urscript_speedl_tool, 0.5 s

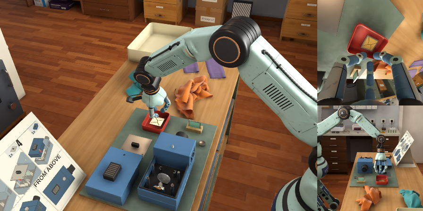R -20 785 914, 12 95 29, 33 -31 89, 19, tips 0 -18 147, 15 9 146, -15 9 147. Base. Camera 1679, -1 64 77, 100 2 0

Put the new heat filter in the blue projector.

speedl(in_tool([-0.193, 0.041, -0.006, 0.42, 0.00, -0.01]), a=5)
rq_move(217)
set_thumb([0.000, 0.000, 0.000])
set_index([0.000, 0.000, 0.000])
set_middle([0.000, 0.000, 0.000])
set_base([0.000, 0.000, 0.000])
